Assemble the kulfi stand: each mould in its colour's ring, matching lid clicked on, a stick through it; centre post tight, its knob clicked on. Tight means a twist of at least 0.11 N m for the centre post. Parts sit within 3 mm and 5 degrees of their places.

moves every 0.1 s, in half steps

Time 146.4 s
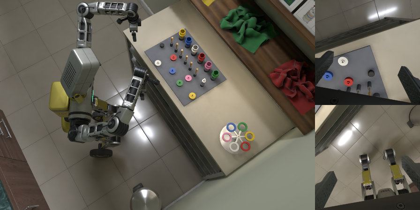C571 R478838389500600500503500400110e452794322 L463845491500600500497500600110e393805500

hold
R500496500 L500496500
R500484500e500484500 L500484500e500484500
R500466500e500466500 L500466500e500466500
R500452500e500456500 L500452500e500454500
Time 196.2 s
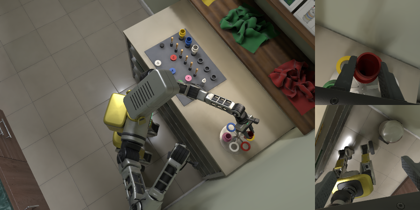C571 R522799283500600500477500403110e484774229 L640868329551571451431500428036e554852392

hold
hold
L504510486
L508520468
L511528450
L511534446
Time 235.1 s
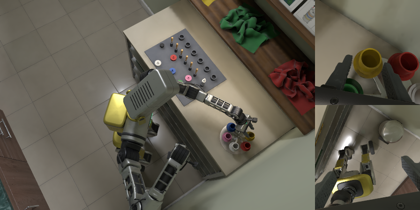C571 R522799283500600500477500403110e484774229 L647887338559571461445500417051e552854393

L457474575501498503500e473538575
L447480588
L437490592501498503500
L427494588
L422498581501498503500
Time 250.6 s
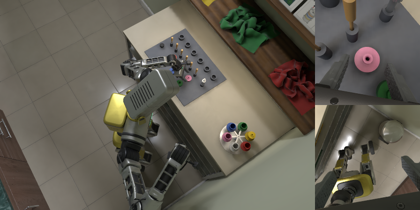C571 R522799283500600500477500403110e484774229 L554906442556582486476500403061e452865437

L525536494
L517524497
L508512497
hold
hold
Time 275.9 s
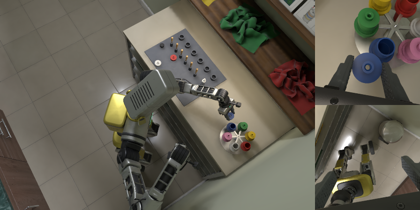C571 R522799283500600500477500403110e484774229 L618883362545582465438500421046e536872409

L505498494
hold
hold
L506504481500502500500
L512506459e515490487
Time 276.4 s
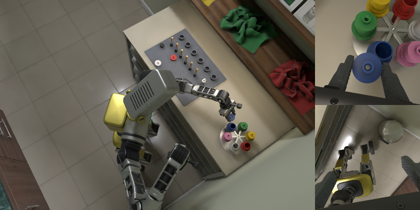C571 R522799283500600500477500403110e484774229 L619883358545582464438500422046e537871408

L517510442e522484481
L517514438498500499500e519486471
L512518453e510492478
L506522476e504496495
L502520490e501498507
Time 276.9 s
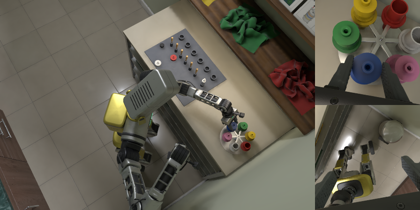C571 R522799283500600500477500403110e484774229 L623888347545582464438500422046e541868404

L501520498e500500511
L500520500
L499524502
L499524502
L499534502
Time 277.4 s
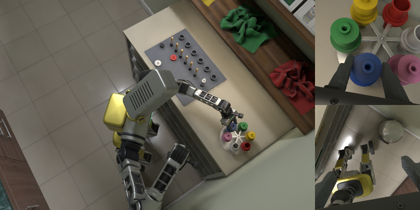C571 R521799283500600500477500403110e484774229 L623891347546581463438500422046e541868405

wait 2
L497532501
hold
L497528501
L499516502
L500504500
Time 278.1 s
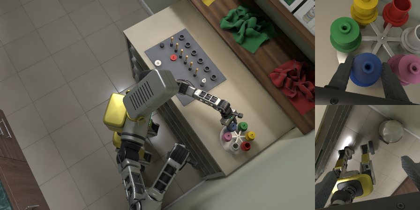C571 R521799283500600500477500403110e484774229 L623891347546580463438500422046e540868406

L498502499
L498502499501502503512
hold
hold
hold
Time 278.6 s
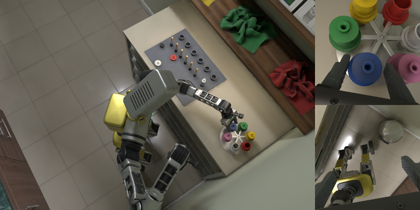C571 R522799283500600500477500403110e484774229 L623891347544582463437500422058e541868405

L499496502
L495480506
L488466512501498498500
L478466525501496498500
L466476542500492500500
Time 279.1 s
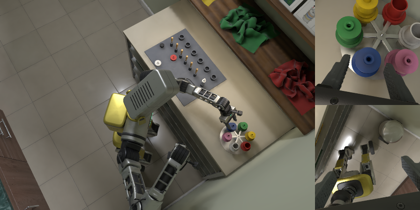C571 R522799283500600500477500403110e484774229 L619885351546582465439501421058e540868408

L453492565500486500500e458524549
L441506581500482500500e440530561
L436512589500480500500e429528569
L434512593499478497500
L434514593499478497500
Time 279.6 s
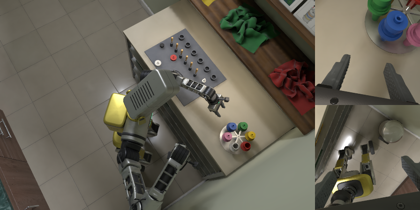C571 R522799283500600500477500403110e484774229 L603886373553580473454501411058e524874425

L432514592500478500500
L431514594500478500500
L433512595501478498500e402496557
L433512595501480498500e395492547
L433514595501478498500
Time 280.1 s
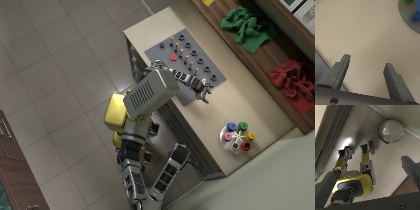C571 R522799283500600500477500403110e484774229 L584889398558580484472501404058e499874441

L433514595500478500500
L433514595500478500503
L431514594501478498500
L431514594501478498500
L430512596501478498500
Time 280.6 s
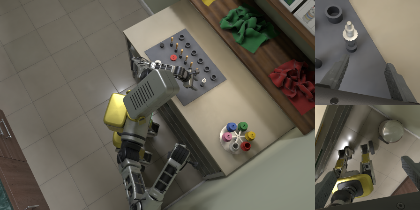C571 R522799283500600500477500403110e484774229 L566892423561579495491501400061e467867445

L433512595501478498500
L433514595501478498500
L431514594501478498500e417476451
L430512596501478498500e434500428
L431512594500478500500e453516420
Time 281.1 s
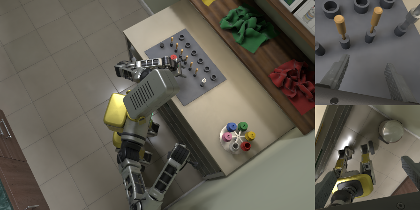C571 R522799283500600500477500403110e484774229 L547895448563578508511501401061e443861433

L431512594500478500500e469518427
L432514592501478498500e477510444
L432514592499478497500e487510457
L433512590498480499500e494510469
L440510578500482500500e497504483
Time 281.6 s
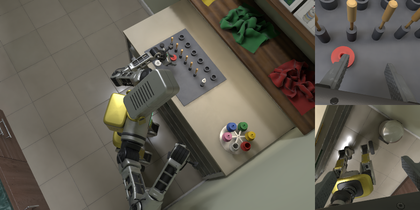C571 R522799283500600500477500403110e484774229 L528899473561577519530500405061e438864418

L452508562501486498500
L471506540501490498500
L486502520
L494500508
hold
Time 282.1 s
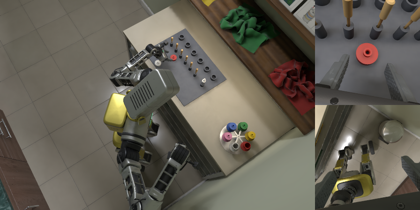C571 R522799283500600500477500403110e484774229 L522900480561576523536500407061e437863418

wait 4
L503500499
hold
hold
hold
L511512505
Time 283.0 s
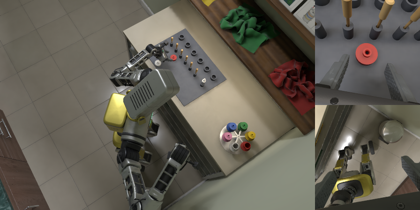C571 R522799283500600500477500403110e484774229 L523900480560576523536500407061e437863418

L522528510499498502500
L529540513
L532540512
L526532510
L516522507
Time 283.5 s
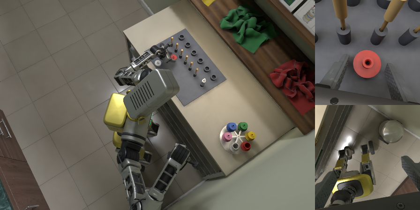C571 R522799283500600500477500403110e484774229 L530908483560577523536500407061e444868422

L507512503
hold
hold
L500500500500500500472
hold
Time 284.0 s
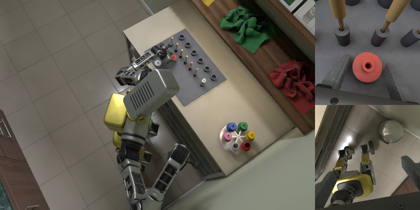C571 R522799283500600500477500403110e484774229 L531910483560577523536500407046e445869422

hold
hold
L501496498
L505484494
L510472483
L527468455502508501500
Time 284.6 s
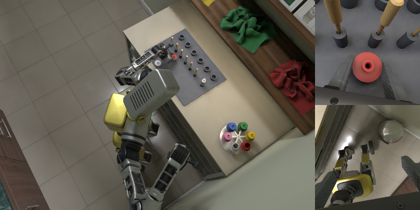C571 R522799283500600500477500403110e484774229 L532907482560577523536500407046e444868422

L542470427500516500500
L551472411500520500500
L555472406500520500500
L556472405500520500500
L556472405498520499500
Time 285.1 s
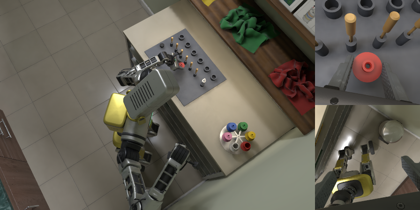C571 R522799283500600500477500403110e484774229 L545899459562577514520501402046e447871421

L555472406498520499500
L555472407500520500500
L554472404500520500500
L554472404500520500500
L555472407500518500500
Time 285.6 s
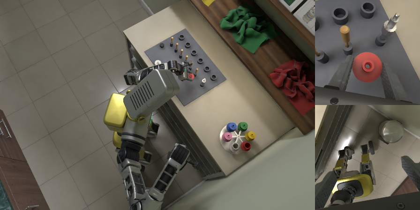C571 R522799283500600500477500403110e484774229 L560892433564577502502501400046e459876425

L555474407498518499500
L556474405498520499500
L556476405500520500500e595522503
L559480408500520500500e600520497
L561482409498520499500e601514491
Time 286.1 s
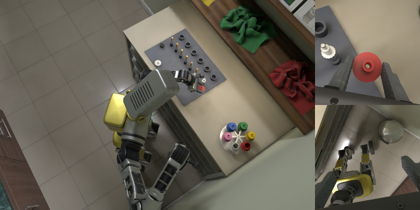C571 R522799283500600500477500403110e484774229 L576885408563577491485501401046e482882427

L563484410498520499500e600508484
L564488411500520500500e597502474
L569492410500520500500e592498467
L571494411498520499500e589488477
L570498413498520499500e586480484
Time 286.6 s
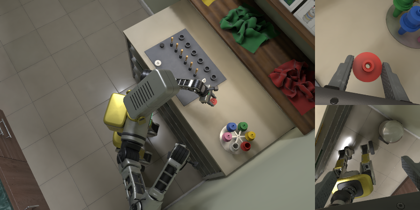C571 R522799283500600500477500403110e484774229 L594882384560577479467501406046e509882421

L571500416498520499500
L572500414498520499500
L571498411498520499500e578468467
L572498414498520499500e575464466
L571500416498518499500
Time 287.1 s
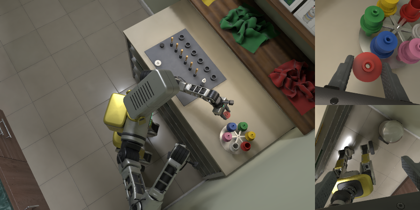C571 R522799283500600500477500403110e484774229 L614882362556577469451501413046e530875413

L570500413498520499500
L571500411498520499500e566450451
L572500414498520499500e565442448
L569500419498518499500
L557500427498516499500
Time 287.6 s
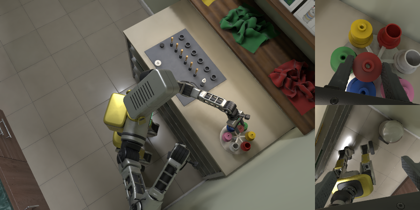C571 R522799283500600500477500403110e484774229 L633882340549577460436501423046e548861398

L543500443498512499500
L527500464498508499500
L513500482
L504502491
hold
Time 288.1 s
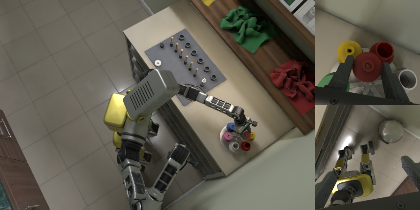C571 R522799283500600500477500403110e484774229 L640882331547577457431501427046e552854390

hold
hold
L504504482
L507506459500502500500
L510510439500502500500
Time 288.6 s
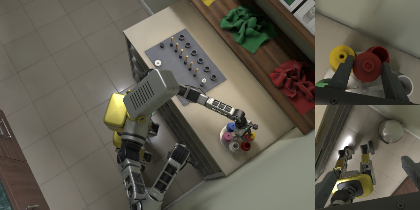C571 R522799283500600500477500403110e484774229 L641883325546577456431500428046e553852386

L512514435
L508518453
L504522477
L501522492
L501518498
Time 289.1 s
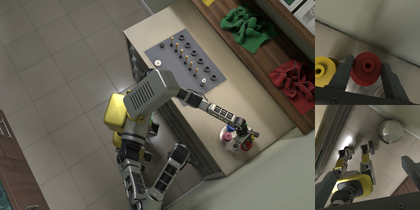C571 R522799283500600500477500403110e484774229 L643888317547577456431500428046e554845376

L500520500
L500526500
L500526500
L497532501
L497534501501500503500
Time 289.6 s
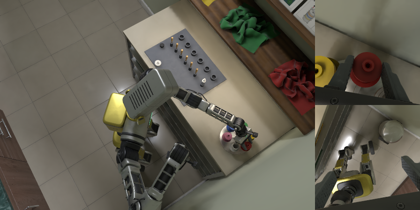C571 R521799283500600500477500403110e484774229 L643890316548575455431501428046e554846376

hold
hold
hold
L499514502
L499502502
L499500502
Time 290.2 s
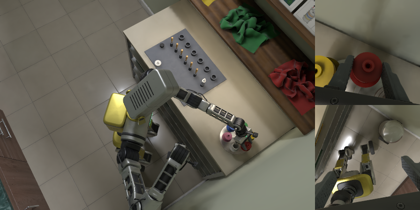C571 R522799283500600500477500403110e484774229 L643891316547576455431500428046e554846376

L499500502501500503512
hold
hold
hold
L498496499
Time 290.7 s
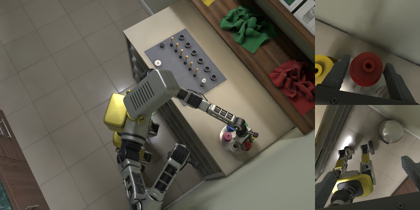C571 R522799283500600500477500403110e484774229 L643891317546577455431500428058e554845376

L497484503
L491472511
L483458519
L477454522
L478458521
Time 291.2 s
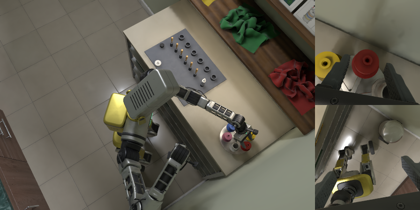C571 R522799283500600500477500403110e484774229 L639882320546577455431500428058e554850383

L481472518
L489486510
hold
hold
hold
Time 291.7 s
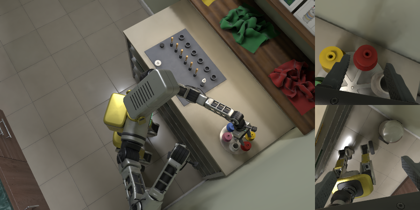C571 R522799283500600500477500403110e484774229 L637879322546577455431500428058e553852386

L495482506
L487460518
L476438538
L467428553
L456434568
